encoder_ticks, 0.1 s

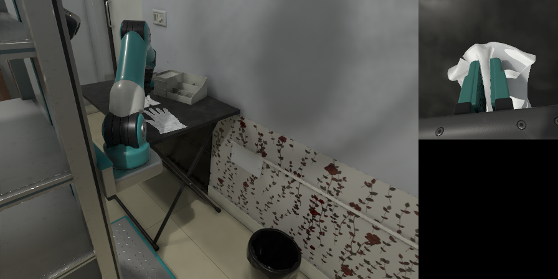R joints -51 44 86 -15 32 -29, 550 390 762, 1 36 -93, 100 0 1, 9. Torso joints 483. Camera -41 -744 1251, 60 62 -51, 74 -67 5
1471,2551,3026,1873,2411,1714,9,483

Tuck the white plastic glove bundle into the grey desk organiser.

1472,2557,3024,1875,2413,1712,4,482
